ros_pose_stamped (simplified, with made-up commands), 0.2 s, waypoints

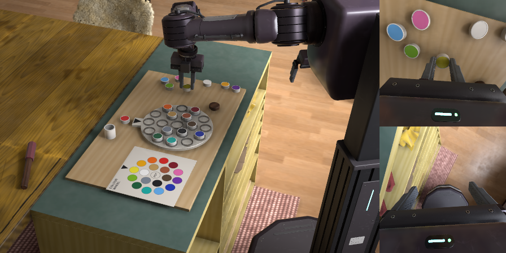R 376 -25 86, 27 1 -96, 1 -100 -1, 110. L 461 399 45, 0 0 -100, -38 -93 0, 29. Base. Camera -1139 719 1100, 78 -16 -61, -19 -98 2
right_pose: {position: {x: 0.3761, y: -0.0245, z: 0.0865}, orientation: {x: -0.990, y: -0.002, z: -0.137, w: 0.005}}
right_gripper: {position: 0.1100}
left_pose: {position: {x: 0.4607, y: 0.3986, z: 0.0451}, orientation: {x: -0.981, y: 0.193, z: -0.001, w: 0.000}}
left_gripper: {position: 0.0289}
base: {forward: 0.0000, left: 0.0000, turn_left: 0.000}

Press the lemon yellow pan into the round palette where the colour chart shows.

right_pose: {position: {x: 0.3754, y: -0.0245, z: 0.0866}, orientation: {x: -0.991, y: -0.003, z: -0.131, w: 0.003}}
left_pose: {position: {x: 0.4068, y: 0.4507, z: 0.0659}, orientation: {x: -0.981, y: 0.193, z: 0.000, w: 0.000}}
left_gripper: {position: 0.0197}
base: {forward: -0.0003, left: 0.0003, turn_left: 0.000}
